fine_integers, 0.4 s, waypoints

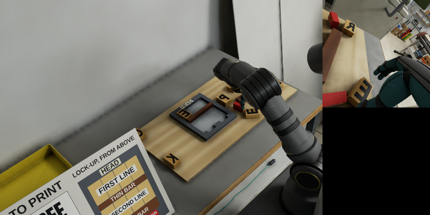R 417 -203 63, 0 0 -100, -65 -76 0, 59, tips 13 4 105, 18 75 105, 3 75 106. Base. Camera -239 719 1082, 59 -45 -67, -67 -74 -9
41667,-20314,6325,29453,-10802,33,5882,1296,374,10483,1802,7539,10548,342,7494,10555,0,0,0

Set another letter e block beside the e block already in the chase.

41672,-20301,4084,29558,-10806,-63,5779,1302,421,10486,1801,7438,10547,341,7333,10554,1,3,0
